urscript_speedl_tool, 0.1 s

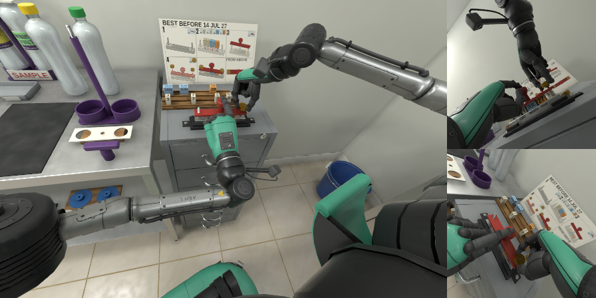R 90 299 426, 0 100 1, -66 -1 75, 6, tips 6 32 125, 23 61 126, 7 44 69, -10 42 61, -22 41 55. L 22 328 381, -22 45 87, 13 89 -43, 0, tips 32 -78 94, 28 -109 122, 6 -40 64, -10 -37 59, -22 -38 55. Base. Head -31 40. Camera 1224, 8 76 64, 99 -10 0

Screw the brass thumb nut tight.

speedl(in_tool([0.000, 0.000, 0.000, 0.00, 0.00, 0.00]), a=5) # right
rq_move(255) # right
set_thumb([0.000, 0.000, 0.000]) # right
set_index([0.000, 0.000, 0.000]) # right
set_middle([0.000, 0.000, 0.000]) # right
set_ring([0.000, 0.000, 0.000]) # right
set_little([0.000, 0.000, 0.000]) # right
speedl(in_tool([0.000, 0.000, 0.000, 0.00, 0.00, 0.00]), a=5) # left
rq_move(255) # left
set_thumb([0.000, 0.000, 0.000]) # left
set_index([0.000, 0.000, 0.000]) # left
set_middle([0.000, 0.000, 0.000]) # left
set_ring([0.000, 0.000, 0.000]) # left
set_little([0.000, 0.000, 0.000]) # left
set_base([0.000, 0.000, 0.00])
set_head([0.00, 0.00])
